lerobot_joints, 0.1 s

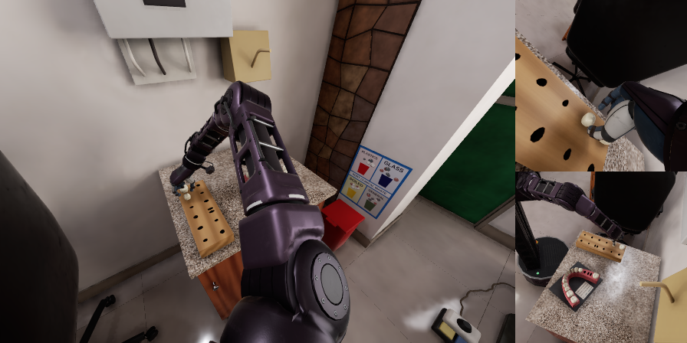R joints -50 128 -1 78 14 39 67, 499 -403 81, 11 -8 -99, 60 80 0, 20, tips 13 17 104, 13 62 105, 6 37 62, -8 34 55, -18 32 50. Torso joints 570. Base. Head -69 39. Camera 82 -83 543, 28 -72 -63, -93 -37 0
{"j1.pos": -50.5, "j2.pos": 128.5, "j3.pos": -1.3, "j4.pos": 77.7, "j5.pos": 14.5, "j6.pos": 38.8, "j7.pos": 67.5, "grip.pos": 25, "thumb_x.pos": 12.7, "thumb_y.pos": 16.8, "thumb_z.pos": 104.0, "index_x.pos": 13.0, "index_y.pos": 62.3, "index_z.pos": 105.3, "middle_x.pos": 5.7, "middle_y.pos": 36.8, "middle_z.pos": 61.9, "ring_x.pos": -8.1, "ring_y.pos": 33.8, "ring_z.pos": 55.5, "little_x.pos": -17.9, "little_y.pos": 32.4, "little_z.pos": 50.1, "t1.pos": 570.4, "forward.pos": 0.0, "left.pos": 0.0, "turn_left.pos": 0.0, "pan.pos": -68.6, "tilt.pos": 38.9}

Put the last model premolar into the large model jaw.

{"j1.pos": -54.0, "j2.pos": 127.6, "j3.pos": 1.1, "j4.pos": 76.9, "j5.pos": 15.0, "j6.pos": 37.6, "j7.pos": 65.8, "grip.pos": 22, "thumb_x.pos": 12.7, "thumb_y.pos": 19.8, "thumb_z.pos": 104.1, "index_x.pos": 13.0, "index_y.pos": 58.3, "index_z.pos": 105.3, "middle_x.pos": 5.7, "middle_y.pos": 36.5, "middle_z.pos": 61.3, "ring_x.pos": -8.1, "ring_y.pos": 33.7, "ring_z.pos": 54.8, "little_x.pos": -17.8, "little_y.pos": 32.4, "little_z.pos": 50.2, "t1.pos": 570.4, "forward.pos": 0.1, "left.pos": 0.2, "turn_left.pos": 0.0, "pan.pos": -68.6, "tilt.pos": 38.9}
